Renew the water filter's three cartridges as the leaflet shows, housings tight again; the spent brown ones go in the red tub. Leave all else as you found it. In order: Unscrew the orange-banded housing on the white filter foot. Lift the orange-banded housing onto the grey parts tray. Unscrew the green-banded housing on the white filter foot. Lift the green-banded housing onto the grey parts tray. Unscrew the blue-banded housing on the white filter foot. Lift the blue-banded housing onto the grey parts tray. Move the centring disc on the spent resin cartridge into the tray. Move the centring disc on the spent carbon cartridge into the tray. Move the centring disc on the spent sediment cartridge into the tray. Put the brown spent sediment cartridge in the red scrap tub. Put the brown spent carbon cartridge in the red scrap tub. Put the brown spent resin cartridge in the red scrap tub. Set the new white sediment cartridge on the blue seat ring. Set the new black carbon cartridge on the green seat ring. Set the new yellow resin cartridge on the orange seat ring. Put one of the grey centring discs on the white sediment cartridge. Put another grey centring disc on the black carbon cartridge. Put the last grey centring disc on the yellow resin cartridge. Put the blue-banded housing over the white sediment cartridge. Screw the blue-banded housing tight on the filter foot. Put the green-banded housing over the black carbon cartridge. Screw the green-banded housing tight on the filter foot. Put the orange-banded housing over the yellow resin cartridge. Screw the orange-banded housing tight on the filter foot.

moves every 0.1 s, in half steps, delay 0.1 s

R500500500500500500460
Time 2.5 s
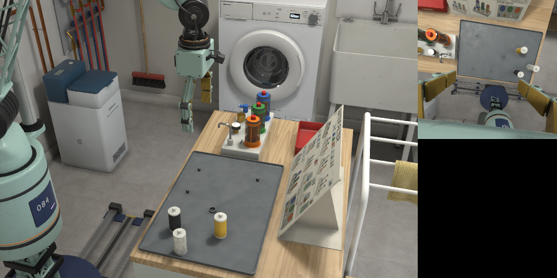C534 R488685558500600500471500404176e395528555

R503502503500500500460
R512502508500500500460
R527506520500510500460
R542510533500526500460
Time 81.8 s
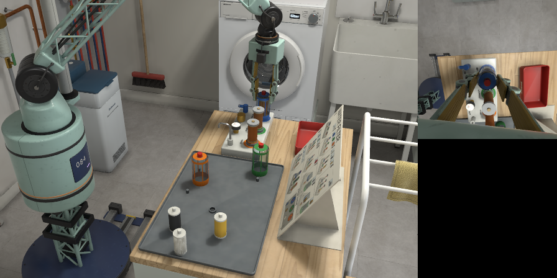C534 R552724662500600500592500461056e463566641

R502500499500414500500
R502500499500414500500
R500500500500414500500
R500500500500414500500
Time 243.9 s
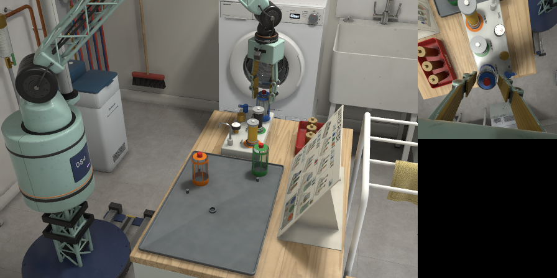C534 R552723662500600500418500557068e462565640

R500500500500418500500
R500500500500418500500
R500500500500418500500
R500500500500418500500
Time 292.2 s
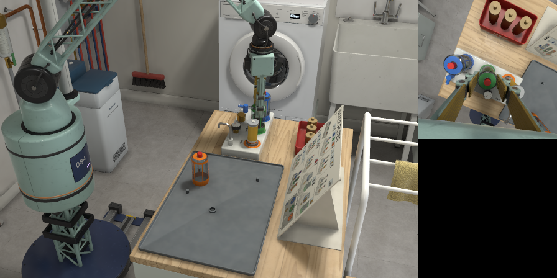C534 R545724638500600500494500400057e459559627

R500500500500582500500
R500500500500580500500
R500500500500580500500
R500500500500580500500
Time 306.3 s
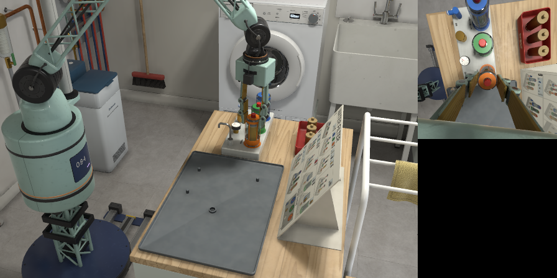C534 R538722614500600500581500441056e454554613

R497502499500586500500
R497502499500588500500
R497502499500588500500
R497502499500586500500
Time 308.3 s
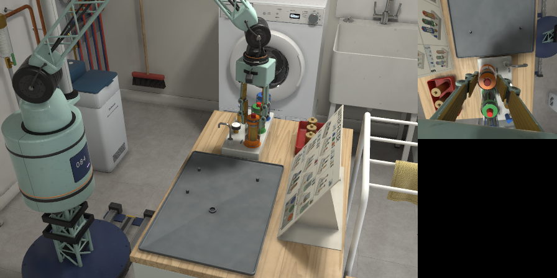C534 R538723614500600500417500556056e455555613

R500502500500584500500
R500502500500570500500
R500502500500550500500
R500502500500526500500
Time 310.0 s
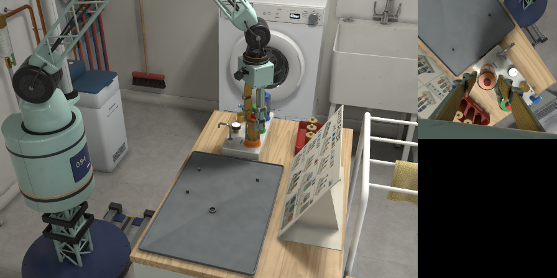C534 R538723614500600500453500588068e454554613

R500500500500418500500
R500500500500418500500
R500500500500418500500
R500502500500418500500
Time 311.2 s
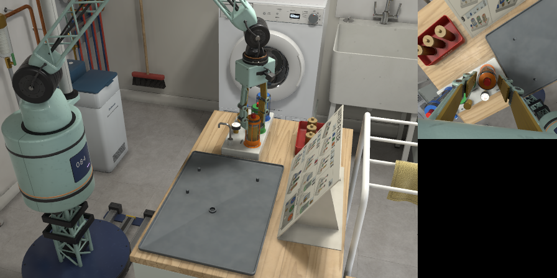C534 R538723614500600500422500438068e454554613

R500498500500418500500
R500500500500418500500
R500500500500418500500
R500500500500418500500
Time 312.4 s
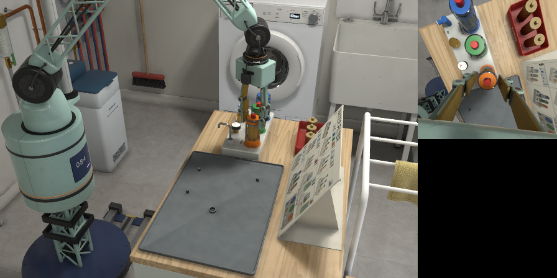C534 R538723614500600500578500437068e454554613

R502500499498418501500
R500500500500420500500
R498500501500434500500
R500500500500454500480
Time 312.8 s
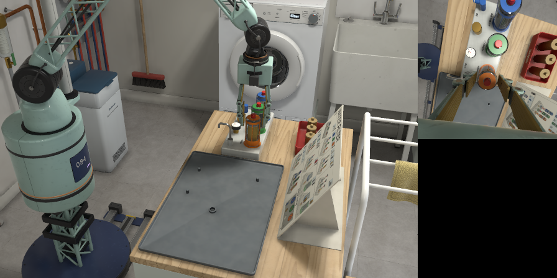C534 R538723614500600500600500491068e454554613

R500502500500474500500
R500500500500492500500
R500500500500514500500
R500500500500536500500
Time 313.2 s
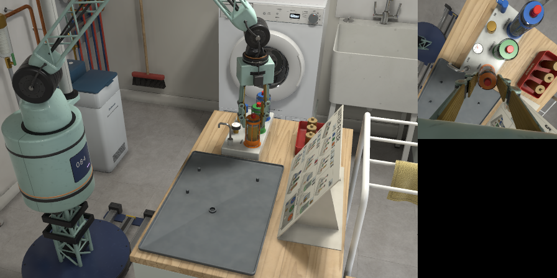C534 R538723614500600500599500514057e454554613

R500500500500558500500
R500500500500574500500
R500500500500584500500
R500500500502584499500
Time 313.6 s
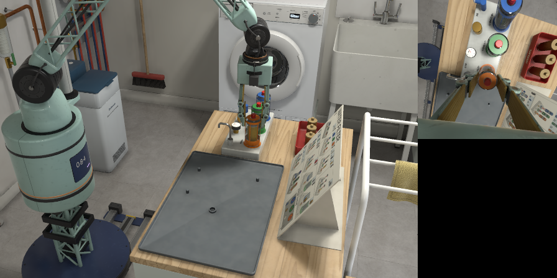C534 R538723614500600500597500477057e454554614

R500500500502582499500
R500500500502582499500
R500500500500584500500
R500500500500584500500
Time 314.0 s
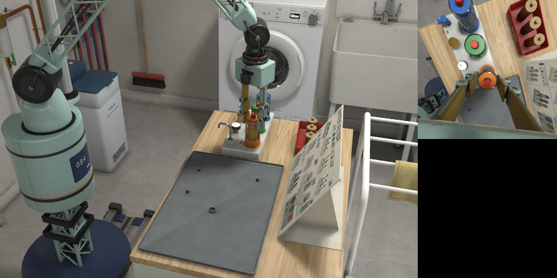C534 R538723614500600500567500426057e454554613

R500500500500582500500
R500500500500582500500
R500500500502582499500
R500500500502582499500
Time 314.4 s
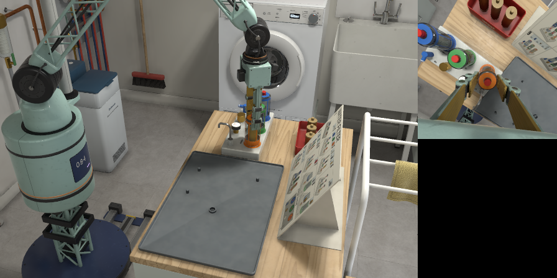C534 R538723614500600499514499401057e454554614

R500500500502582499500
R500500500502582499500
R500500500502584499500
R500500500502584499500
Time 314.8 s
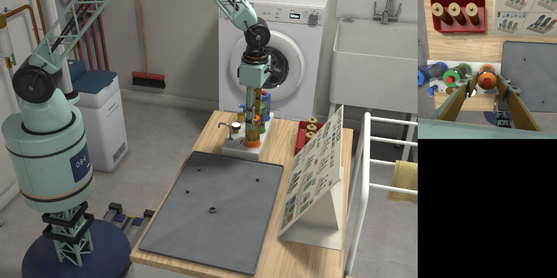C534 R538723614500600499456499410057e455555614

R500500500502584499500
R499500498502582499500
R499500498502582499500
R499500498502582499500
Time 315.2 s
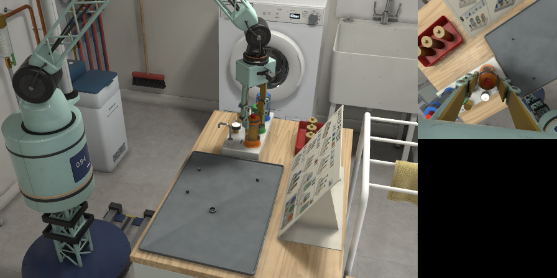C534 R538723614499600499413499452057e455555614

R500500500501582497500
R500500500501582497500
R499500498501584497500
R499500498499584498500
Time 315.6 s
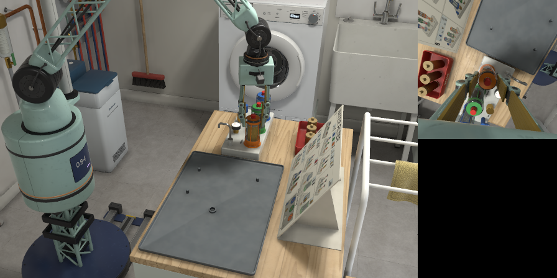C534 R538723614499600500400499509057e455555613

R499500498499584498500
R499500498499582498500
R499500498499582498500
R500500500500580500500
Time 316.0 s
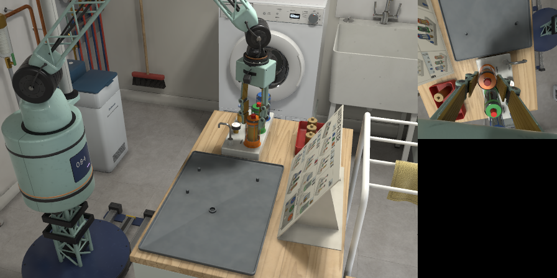C534 R538723614500600501423499564057e455555613

R500500500500566500500
R500500500500548500500
R499500498500526500500
hold
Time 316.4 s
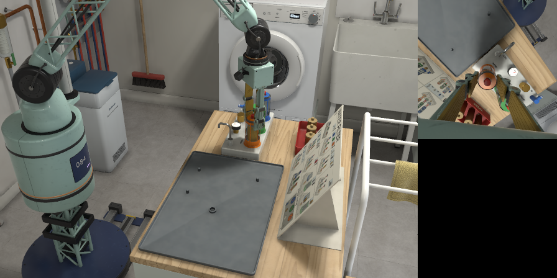C534 R538723614500600501461499592057e455555613

hold
R500500500500498500511
R500500500500494500500
R500500500500482500500
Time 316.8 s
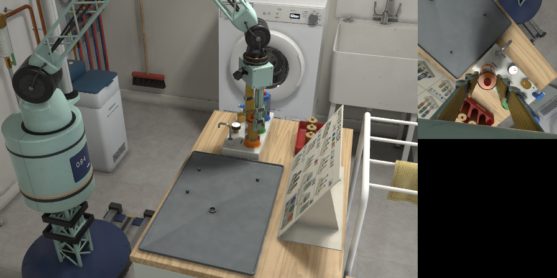C534 R538723614500600501465499594058e455555613

R500500500500466500500
R500500500500444500500
R500500500499426498500
R500500500499418498500
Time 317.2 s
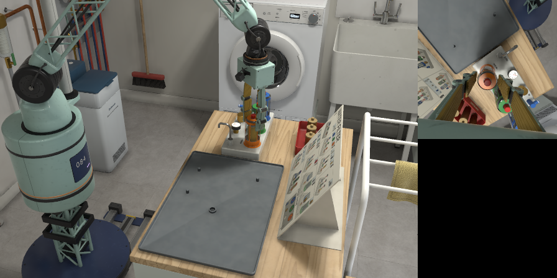C534 R538723614500600501444499583068e455555613

R498498501500418500500
R500500500498418501500
R500500500498418501500
R500500500500418500500
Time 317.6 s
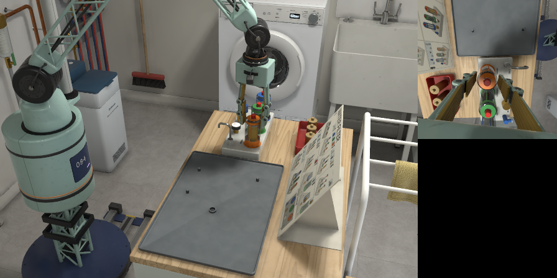C534 R538723614500600500407500537068e455555613

R500500500500418500500
R500500500500418500500
R500500500500418500500
R500500500500418500500
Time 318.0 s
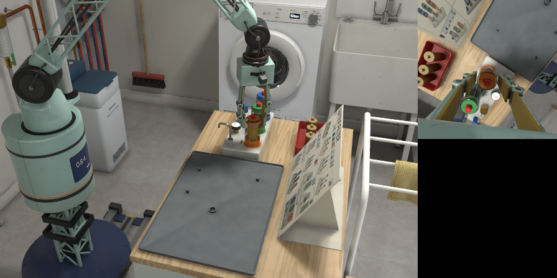C534 R538723614500600500402500478068e455555613

R500500500500418500500
R500500500500418500500
R500500500500418500500
R500500500500418500500
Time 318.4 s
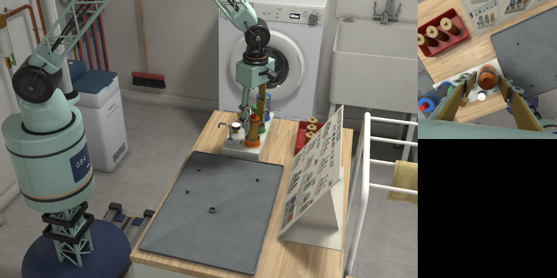C534 R538723614500600500431500427068e455555613

R500500500498418501500
R500500500498418501500
R500500500500418500500
R500500500500418500500
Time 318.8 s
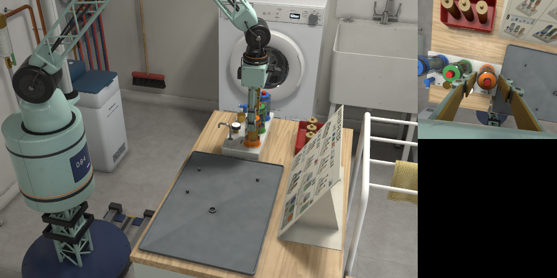C534 R538723614500600500484500401068e455555614

R500500500500418500500
R500500500499418498500
R500500500499418498500
R500500500500418500500
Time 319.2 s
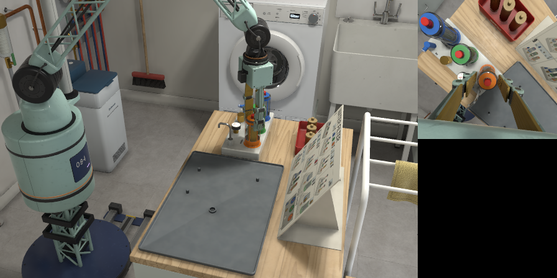C534 R538723614500600500543500410068e455555614

R502500499500418500500
R502500499500418500500
R500498500500418500500
R500500500500418500500
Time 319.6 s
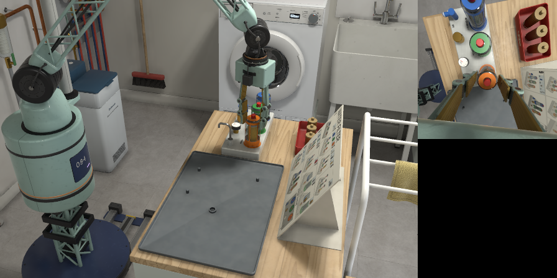C534 R538723614500600500586500449068e455555613

R500500500500422500500
R500500500500434500500
R500500500500452500480
R500500500500474500500
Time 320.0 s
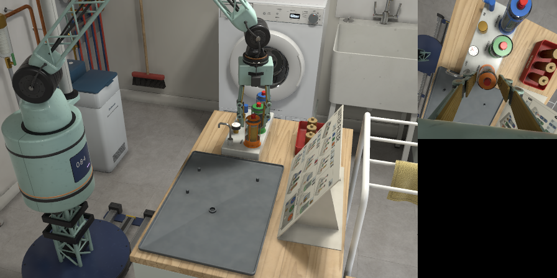C534 R538723614500600500600500502068e455555613

hold
R500500500499514498500
R500500500499536498500
R500500500500558500500
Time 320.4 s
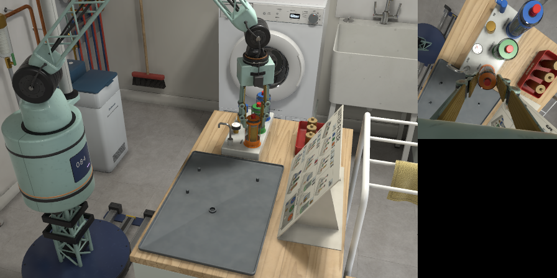C534 R538723614500600500599500511056e455555613

R500500500500574500500
R500500500500582500500
R500500500500584500500
R500500500500584500500
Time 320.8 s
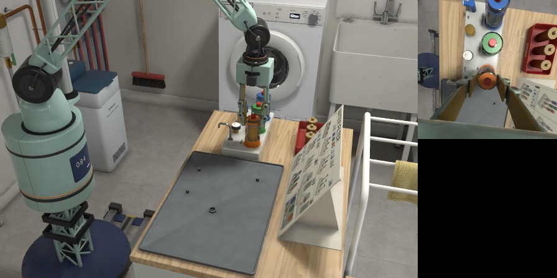C534 R538723614500600500593500462056e455555613

R500500500500582500500
R500500500502582499500
R500500500502582499500
R500500500500582500500
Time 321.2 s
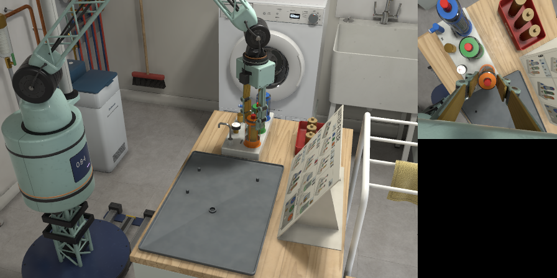C534 R538723614500600500555500417056e455555614

R500500500500584500500
R500500500500584500500
R500500500500582500500
R500500500502582499500
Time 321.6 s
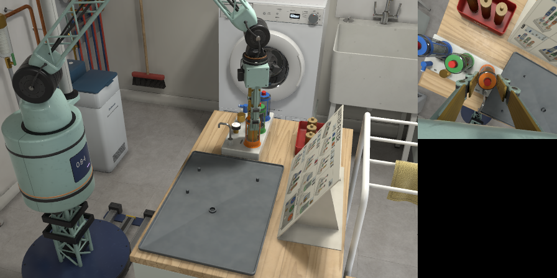C534 R538724614500600499498499400056e455555614

R500500500502582499500
R500500500502582499500
R500500500502582499500
R500500500502584499500
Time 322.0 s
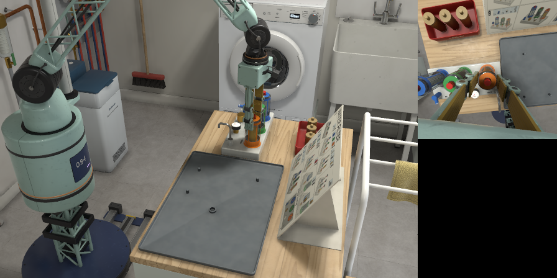C534 R538724614500600499443499418056e455555614

R500500500502584499500
R500500500502582499500
R500500500502582499500
R500500500502582499500
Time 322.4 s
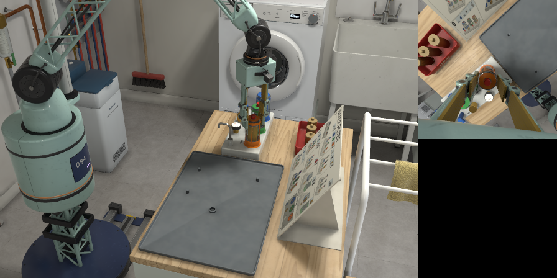C534 R538724614499600499406499465056e455555614

R500500500502582499500
R500500500501584497500
R500500500501584497500
R500500500501582497500
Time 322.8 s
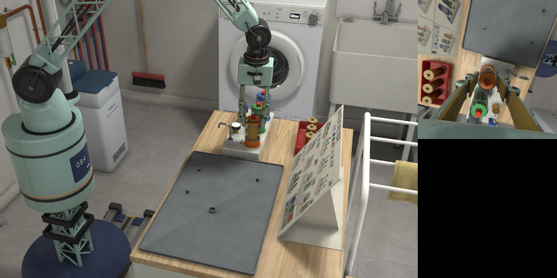C534 R538724614499600500403499524056e455555614

R500500500501582497500
R500500500499582498500
R500500500499580498500
R500500500499566498500
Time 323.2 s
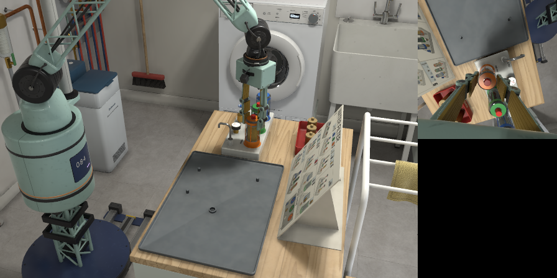C534 R538724614500600500433499575056e455555613

R500500500500548500500
R500500500500526500500
hold
hold
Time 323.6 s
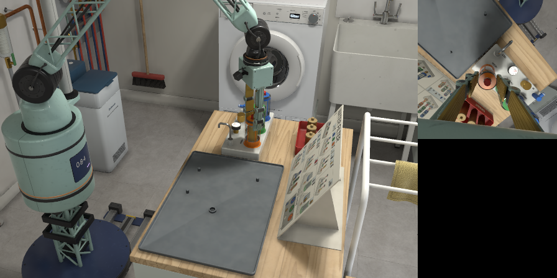C534 R538724614500600500465499594056e455555613

R500500500500498500512
R500500500500494500500
R500500500499482498500
R500500500499464498500
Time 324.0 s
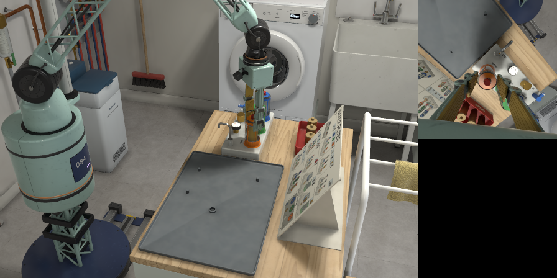C534 R538724614500600500462499593066e455555613

R500500500500444500500
R500500500500426500500
R500500500500418500500
R500500500500418500500
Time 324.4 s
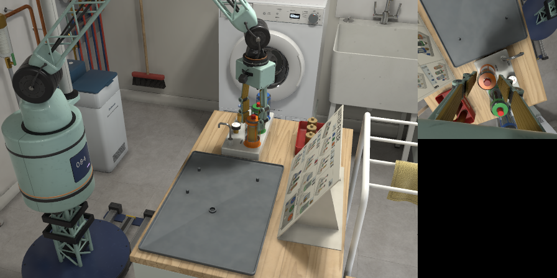C534 R538724614500600500427500568068e455555613

R502500499500418500500
R500500500498418501500
R500500500498418501500
R500500500500418500500
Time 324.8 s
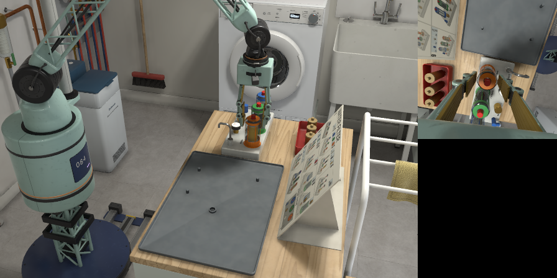C534 R538724614500600500401500515068e455555613

R500500500500416500500
R498498501500416500500
R500500500500418500500
R500502500500418500500
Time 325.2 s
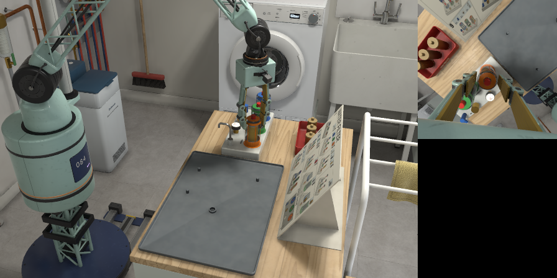C534 R538724614500600500410500456068e455555613

R500500500500418500500
R500500500500418500500
R500500500500418500500
R500500500500418500500
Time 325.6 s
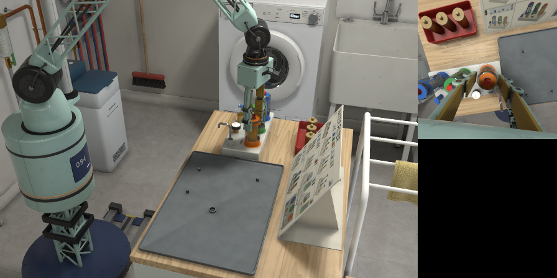C534 R538724614500600500450500413068e455555613

R500500500500418500500
R500500500499418498500
R500500500499418498500
R500500500498418501500
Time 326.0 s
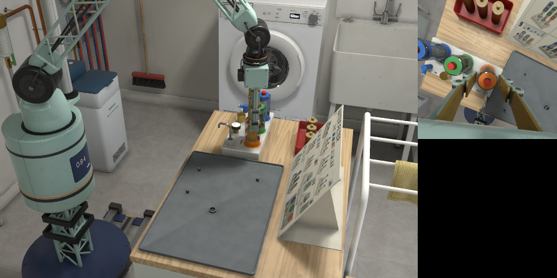C534 R538724614500600500508500400068e455555613

R502500499498418501500
R500500500500418500500
R498500501500416500500
R500500500500416500500
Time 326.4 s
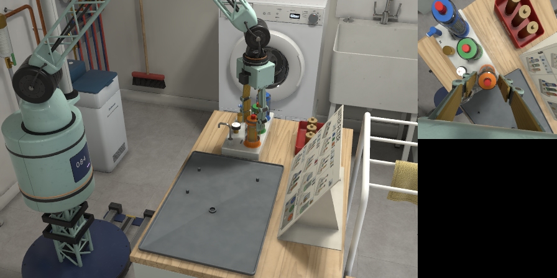C534 R538724614500600500562500422068e455555614

R502500499500418500500
R500500500500418500500
R500500500500418500500
R500500500500420500500
